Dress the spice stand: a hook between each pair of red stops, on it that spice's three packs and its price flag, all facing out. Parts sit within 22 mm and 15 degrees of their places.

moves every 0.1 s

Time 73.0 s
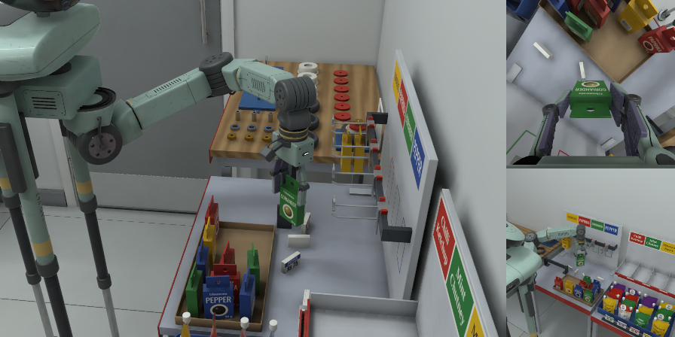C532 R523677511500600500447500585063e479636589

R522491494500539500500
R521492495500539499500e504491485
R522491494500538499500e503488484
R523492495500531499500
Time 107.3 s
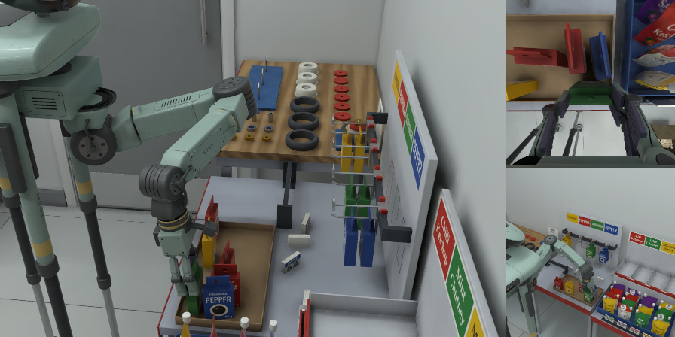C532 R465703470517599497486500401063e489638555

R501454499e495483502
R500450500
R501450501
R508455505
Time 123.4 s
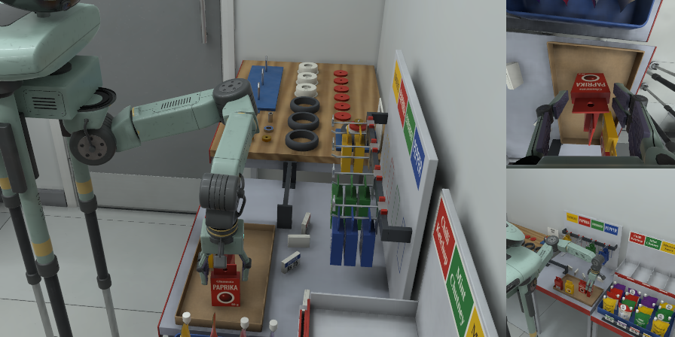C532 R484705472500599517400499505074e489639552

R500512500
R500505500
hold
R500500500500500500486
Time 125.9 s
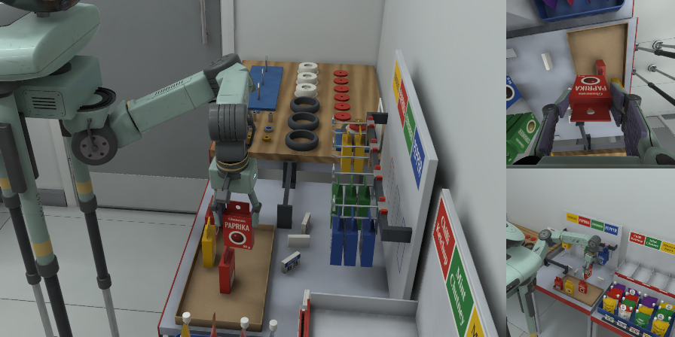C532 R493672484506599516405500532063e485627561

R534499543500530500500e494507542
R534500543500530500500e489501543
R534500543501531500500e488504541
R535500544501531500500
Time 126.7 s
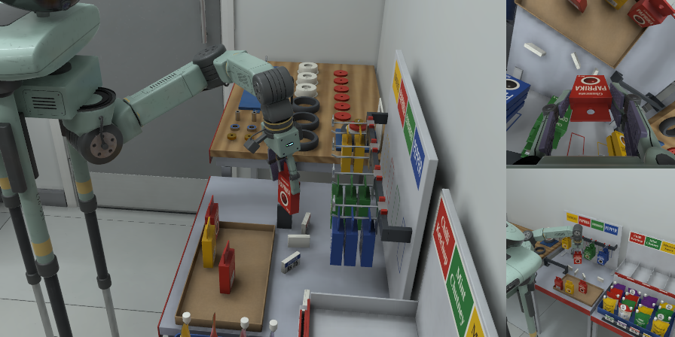C532 R521672519516599506464500593063e475632594

R534500544500531500500
R533500542500530500500
R533499540500529499500
R530500529501522500500
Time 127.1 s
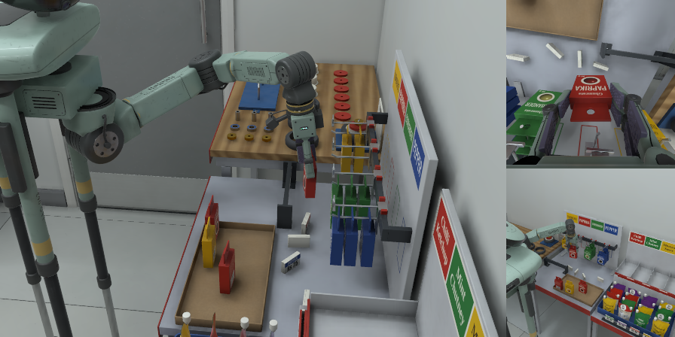C532 R535672536517599499504501600063e471639603

R526501518501514500500
R516501507501507499500
R508500501500503499500
hold
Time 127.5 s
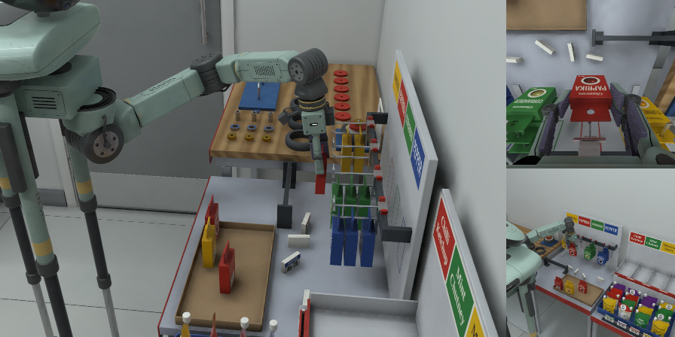C532 R541672539517599498513500599063e472640603

hold
R500500500
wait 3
R505500499
R510500498501500501500
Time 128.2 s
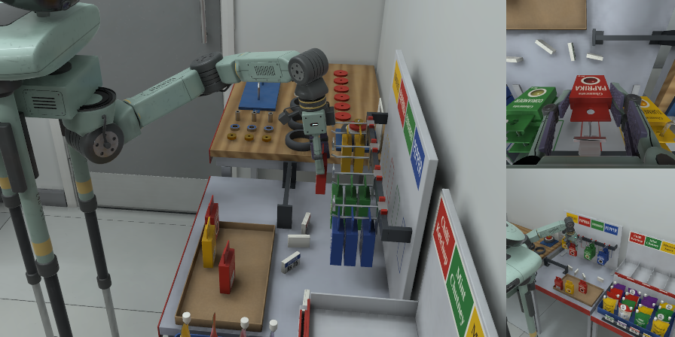C532 R542672539517599498513500599063e472640602

R513501498
R513501498
R513502499
R514504498
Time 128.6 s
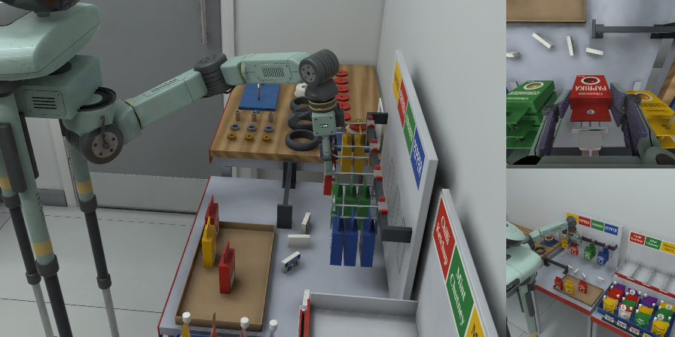C532 R547673538516599498513499599063e475640598

R518504497
R522502497
R524499497
R525499497
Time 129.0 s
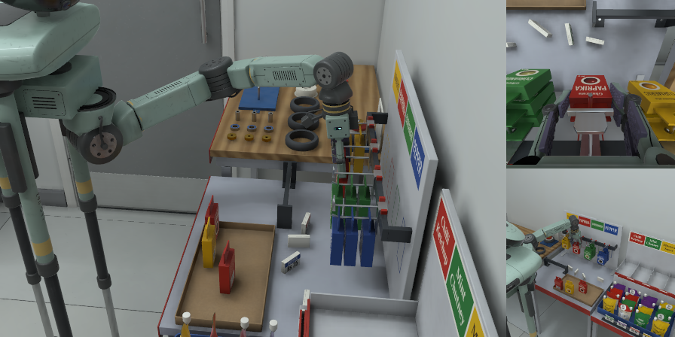C532 R556674537515599498513500599063e479640592

R525499497
R523500497
R516500498
R507501499
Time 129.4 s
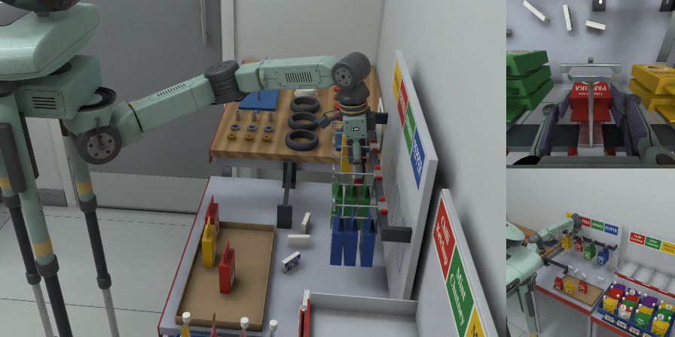C532 R565674536515599498513500599063e483639584

hold
R500501500
hold
hold
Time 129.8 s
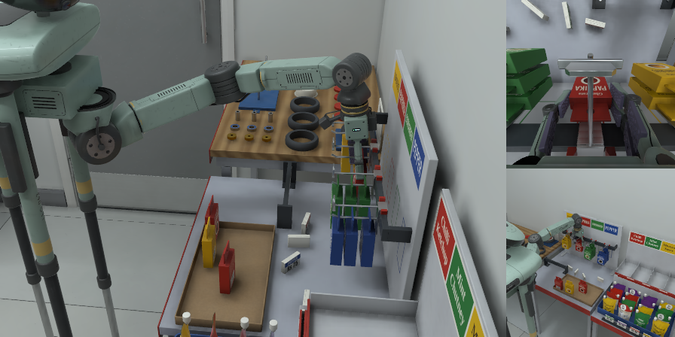C532 R565674536516599498513499599063e483640584

R500500500500500500511
hold
hold
hold
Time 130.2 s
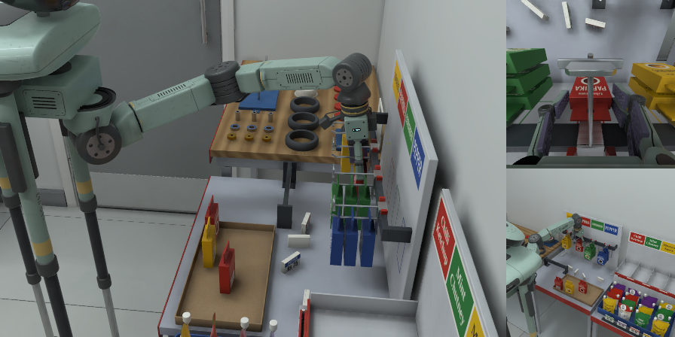C532 R565674536516599498513499599074e483640584

hold
hold
hold
R488500501
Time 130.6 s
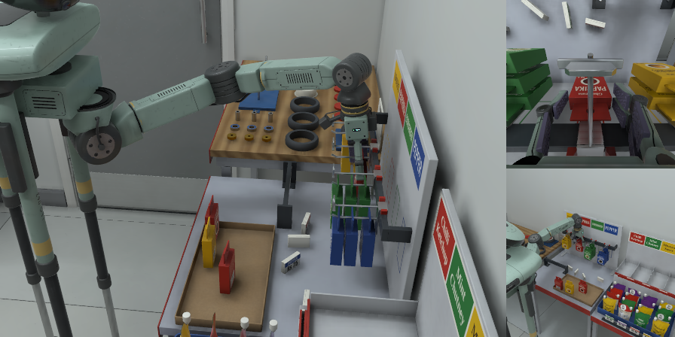C532 R565674536516599499513499599074e483640584

R474500503
R461499506
R453499506
R448500504
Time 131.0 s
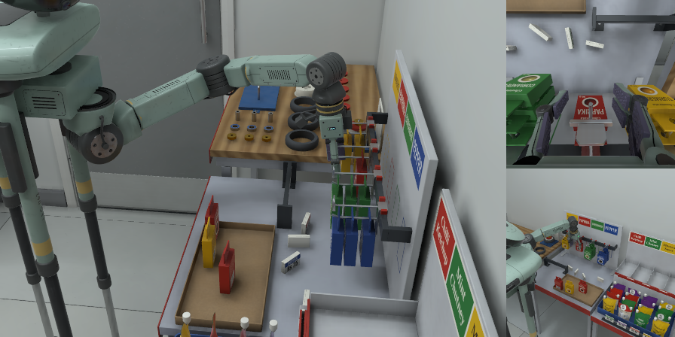C532 R548674538517599499513499599074e476640596

R447501501e480505530
R450503488499501501500e484498520
R453507474e488487510
R455508464
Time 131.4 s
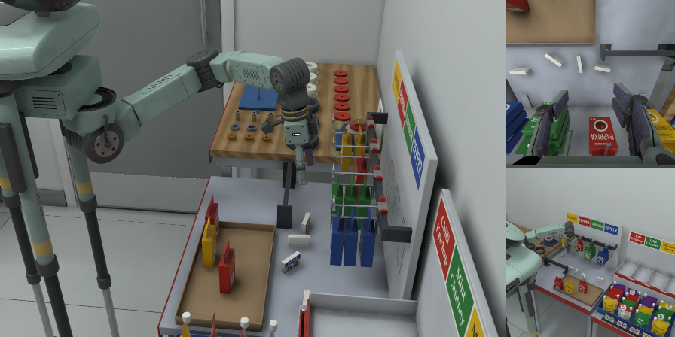C532 R529676531517599498514500599074e469638605

R457509461500501501500
R458509459
R458509458499502501500
R458509459
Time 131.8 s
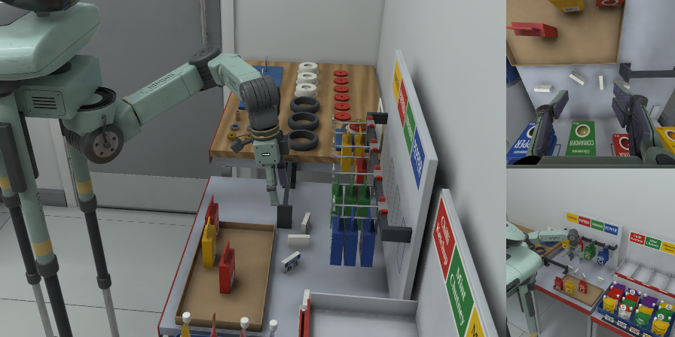C532 R511680515517599498516500599074e471636601

R459509460
R459509460500501500500
R458509460500502500500e517500471
R459509461e518503469
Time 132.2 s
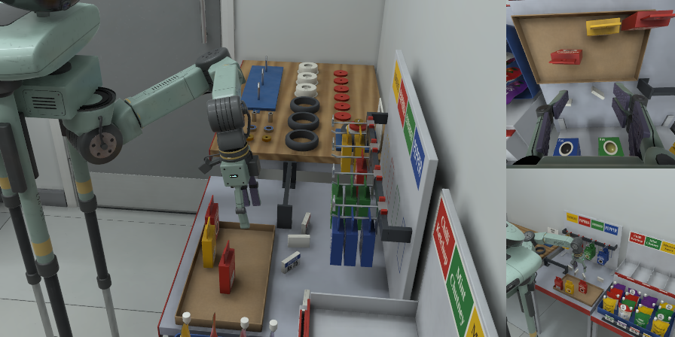C532 R494684499517598498517499599074e477634592

R462510463
R471515472499501501500
R482519482
R492515492
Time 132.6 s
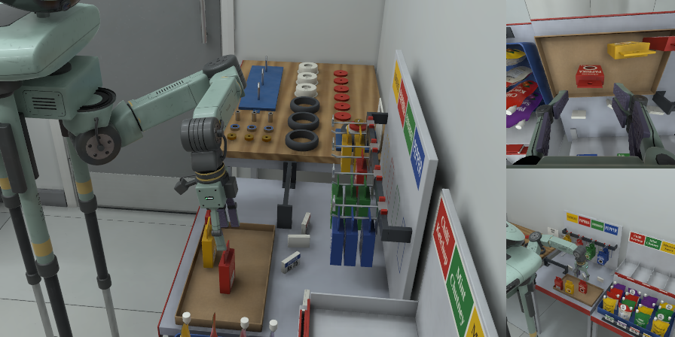C532 R483690488517599497518500598074e482634581

R498507497500500500500
hold
hold
hold
R500509501
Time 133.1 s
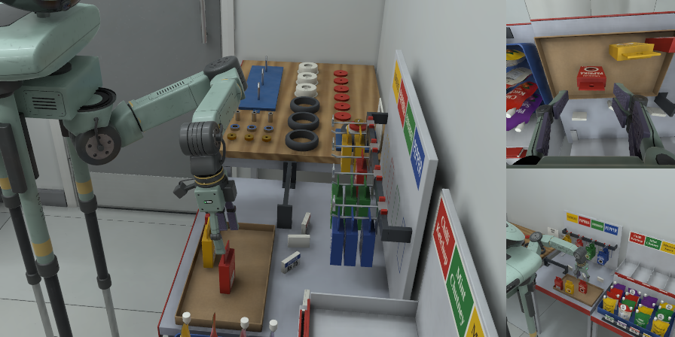C532 R483691488517599497518500598074e483635580

R499519502500501500500
R499529502
R500532501
R500529500
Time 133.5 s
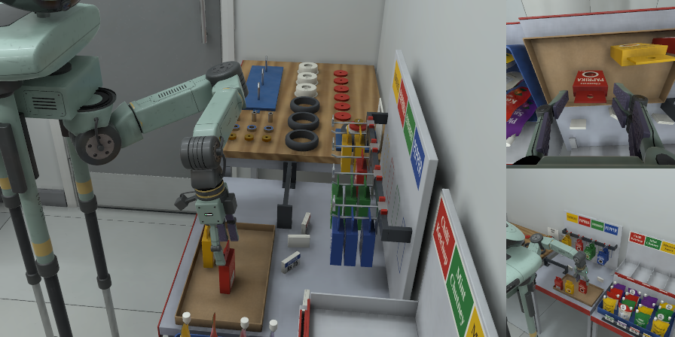C532 R483701489517599497519500598074e484639580

R499523500
R499513500
hold
hold
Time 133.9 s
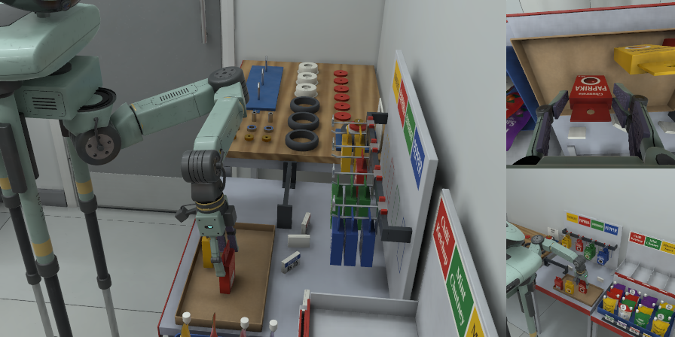C532 R483707489517599497519500598074e485642580

R501499500500500500486
R501500500
hold
hold
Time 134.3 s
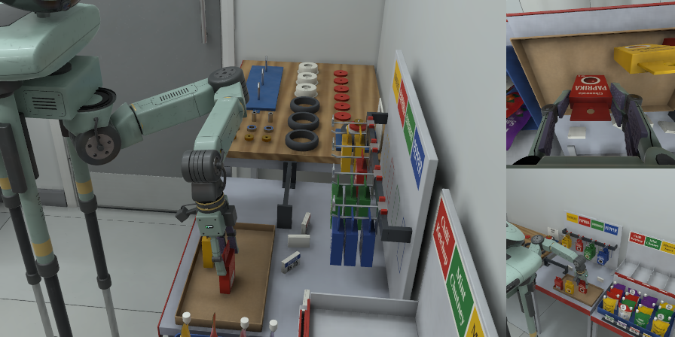C532 R483707489517599497519500598064e485642580

hold
hold
R500500500500500500496
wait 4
R500489500
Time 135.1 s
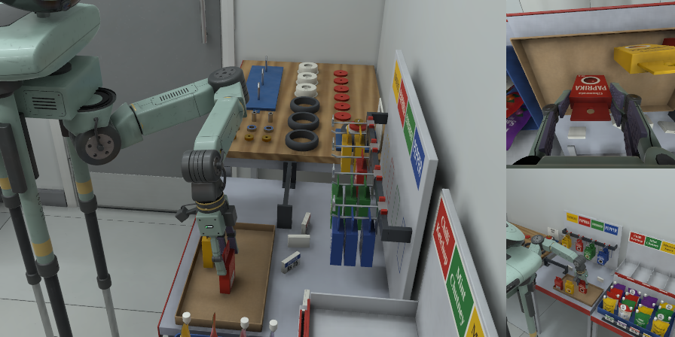C532 R483707489517599497519500598063e485642580

R501477502
R507465508
R515461515
R526467524500499500500
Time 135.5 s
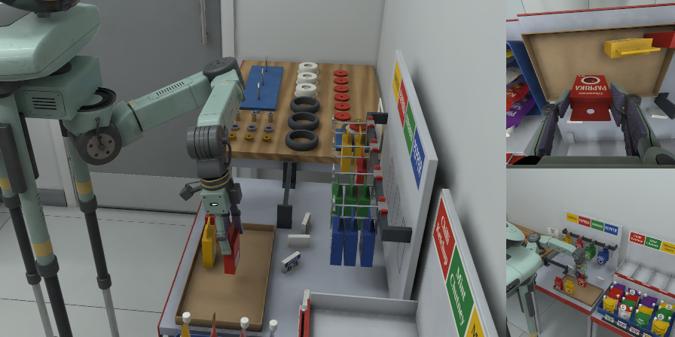C532 R487693493517599497519500598063e482637584

R534477531
R538483535500499500500
R539484537500499500500
R539485537500498500500
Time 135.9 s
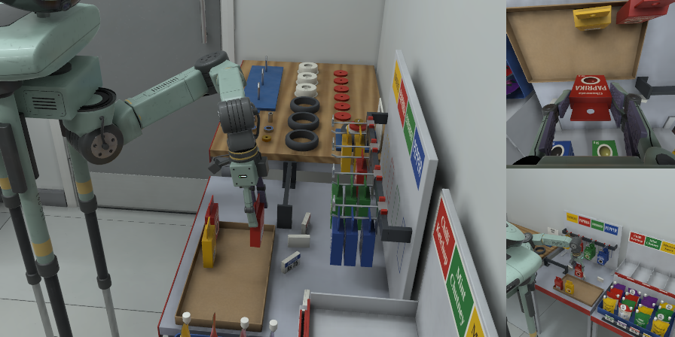C532 R502686507516599496517501598063e476637596

R539485536
R540485536501499499500
R539485536501499499500
R538485536500498499500
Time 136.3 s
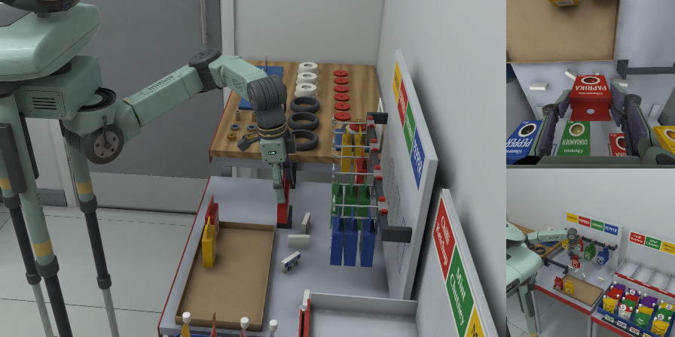C532 R519680522516599497516500599063e471638603

R538484536
R538485536
R538485534501499499500
R534489526
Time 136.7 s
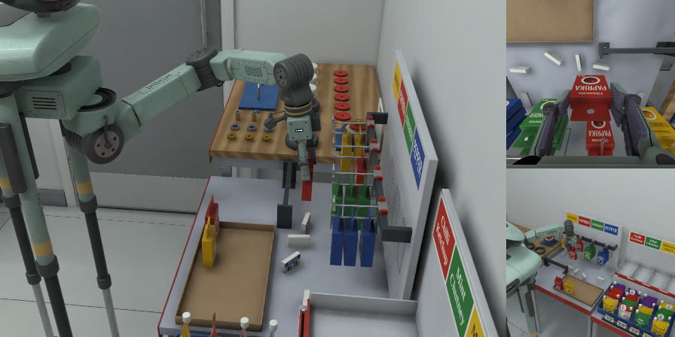C532 R534674536517599497514501599063e469637605

R530493516
R519497506
R509499501500499500500
hold
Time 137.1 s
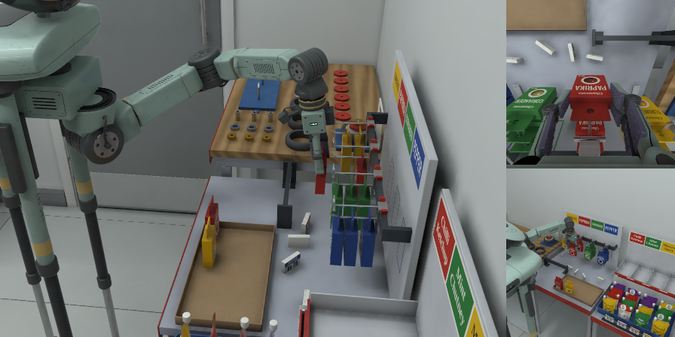C532 R541672539517599498513500599063e470637603

hold
R500501499
hold
hold
hold
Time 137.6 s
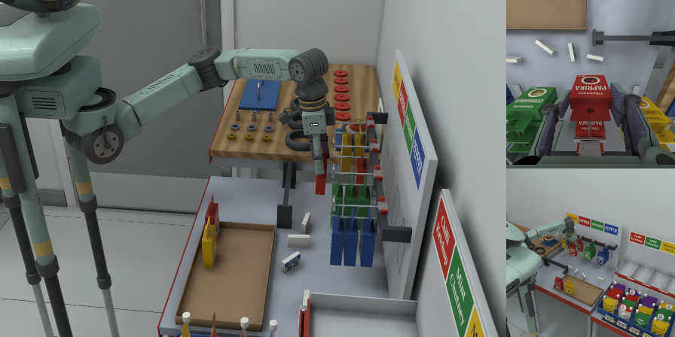C532 R541672539517599497513500599063e471637603

R505500499501500501500
R510500498501500502500
R513500497501500502500
R512501498
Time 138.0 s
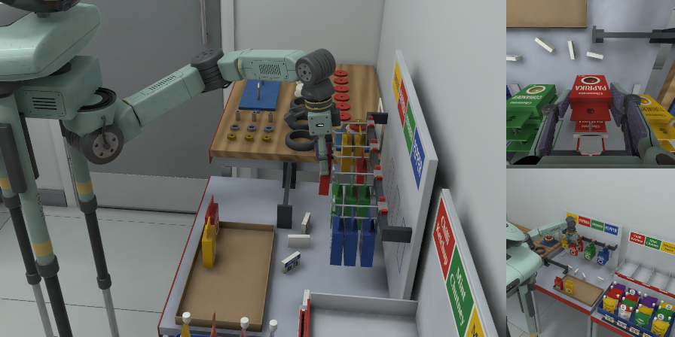C532 R544673538514599498513500599063e473637599

R513503499
R514505499
R516504498
R518501498
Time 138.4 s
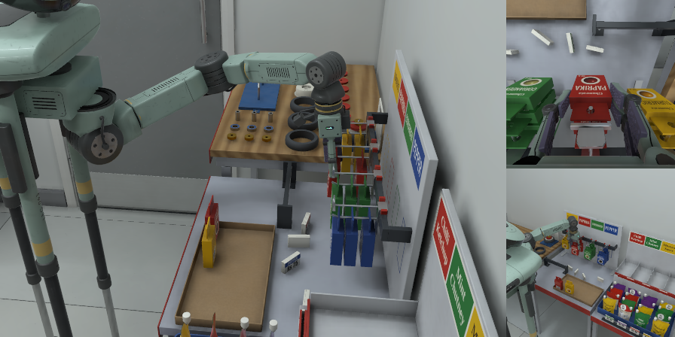C532 R550674537514599499513500599063e476637595

R519499497
R518499498
R512500498
R505501499
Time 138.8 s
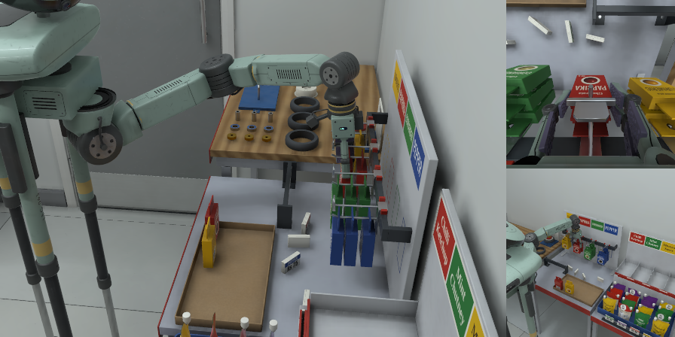C532 R557674536514599499513499599063e479637590

R501501500
hold
hold
hold
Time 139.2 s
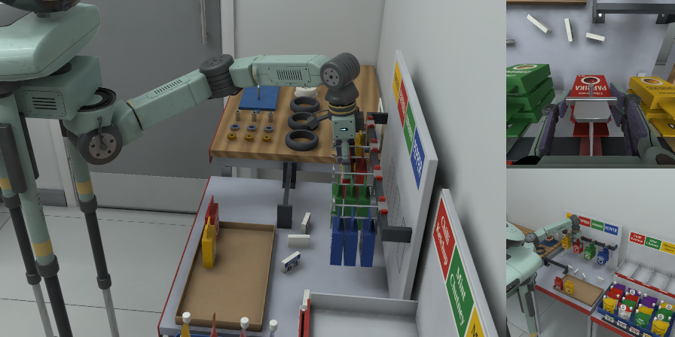C532 R557674536514599499513499599063e479637590

R500500500500500500511
hold
hold
hold
